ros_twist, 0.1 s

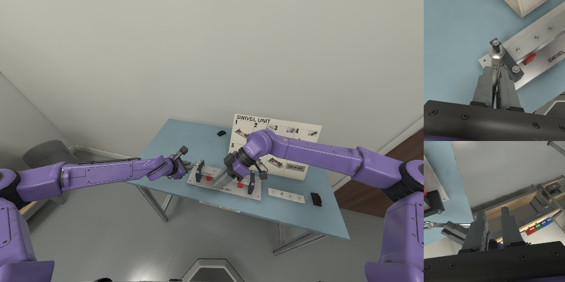R 388 -20 1084, -26 63 -73, -94 1 34, 24. L 522 115 990, 55 -39 -74, -78 -55 -29, 13. Base. Camera 131 1 1554, 71 1 -71, 1 -100 0

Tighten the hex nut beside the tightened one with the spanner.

right_twist: {linear: {x: 0.000, y: 0.000, z: 0.000}, angular: {x: 0.00, y: 0.00, z: 0.00}}
right_gripper: {position: 0.024}
left_twist: {linear: {x: 0.000, y: 0.000, z: 0.000}, angular: {x: 0.00, y: 0.00, z: 0.00}}
left_gripper: {position: 0.000}
cmd_vel: {linear: {x: 0.000, y: 0.000}, angular: {z: 0.00}}
